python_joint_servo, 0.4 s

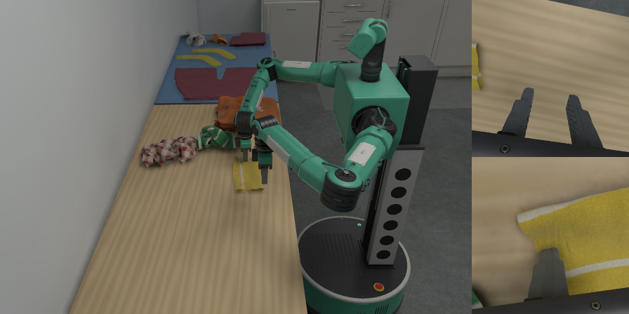R joints 84 32 -102 105 80 -76 70, 534 -105 795, 0 0 -100, -8 100 0, 0. L joints 103 64 -95 125 -82 91 -118, 460 284 985, 1 -1 -100, -1 100 -1, 38. Torso joints 576. Base. Camera 506 1486 1896, 4 -82 -57, -100 -3 -3
right.servo_j([1.463, 0.564, -1.785, 1.836, 1.404, -1.328, 1.217])
right.gripper.move(0.000)
left.servo_j([1.800, 1.112, -1.662, 2.187, -1.431, 1.595, -2.062])
left.gripper.move(0.038)
torso.move(0.576)
base.move(0.000, 0.000, 0.000)

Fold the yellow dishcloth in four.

right.servo_j([1.472, 0.553, -1.770, 1.842, 1.421, -1.341, 1.227])
right.gripper.move(0.041)
